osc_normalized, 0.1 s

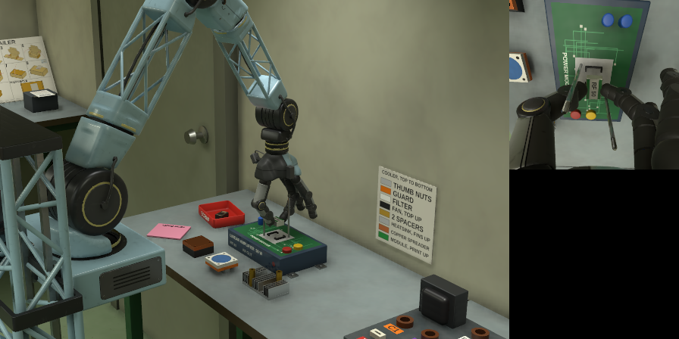R 644 101 107, 0 0 -100, 100 -5 0, 18, tips 0 -22 175, 30 101 174, 0 19 177, -30 95 176. Camera -611 -1433 896, 58 75 -32, 79 -61 0

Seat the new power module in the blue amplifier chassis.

[0.000, 0.000, -0.024, 0.000, 0.000, 0.000, 0.95, 0.000, 0.000, 0.000, 0.000, 0.000, 0.000, 0.000, 0.000, 0.000, 0.000, 0.000, 0.000]
